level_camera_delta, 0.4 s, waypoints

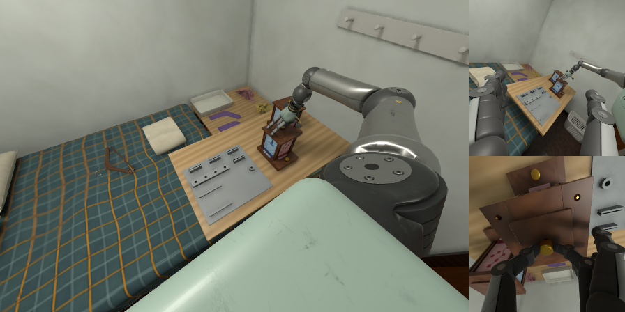R 273 608 662, -8 98 19, -92 0 -39, 17, tips 0 -19 144, 23 78 145, 0 16 145, -23 84 143. L -444 284 7, 41 9 91, 86 -38 -35, 126, tips 0 76 145, 23 -74 147, 0 -74 147, -23 -74 147. Base. Head -35 53. Camera 843, 0 80 60, 100 0 0

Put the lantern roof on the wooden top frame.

R500500500501500500502t500499500i500500500m500501500r500501500 L500500501 B500500500 E501500
